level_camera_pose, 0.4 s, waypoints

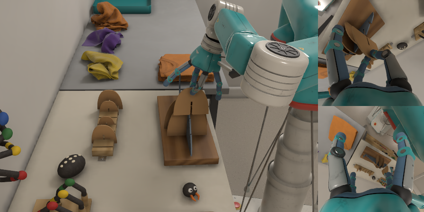R 293 242 1147, 0 100 0, -18 0 -98, 126, tips 0 -73 123, 72 0 123, 0 72 123, -72 0 123. L 95 479 830, -31 95 -2, 6 0 -100, 0, tips 0 6 122, 76 0 121, 0 -5 122, -76 0 122. Camera 682, 0 54 84, 100 -1 0
R573560537500600500482500402126t500500500i500500500m500500500r500500500 L524620457469595498506500400000t500500500i500500500m500500500r500500500

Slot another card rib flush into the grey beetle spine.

L524624458467595499506501400000t500481486m500528476r499500500
